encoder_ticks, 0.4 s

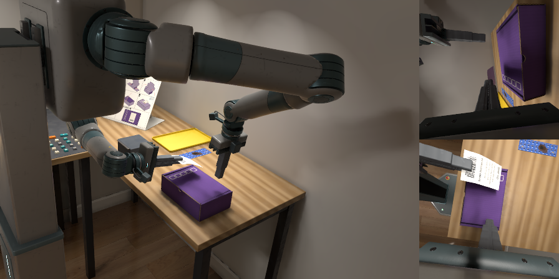R joints 87 34 -125 117 69 -49 -2, 478 -135 144, 0 17 -99, 100 2 1, 0. L joints 15 17 -96 113 -66 -99 -3, 398 6 157, 98 3 -21, -21 0 -98, 0. Torso joints 927. Base. Camera -283 -891 766, 62 67 -42, 76 -64 10
3037,2441,627,3374,2833,1488,2020,0,2216,2245,961,3337,1300,924,2012,0,927,0,0,2048

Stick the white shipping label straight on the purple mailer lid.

3037,2440,627,3375,2832,1487,2021,1,2215,2145,968,3214,1316,942,2032,0,927,0,0,2048
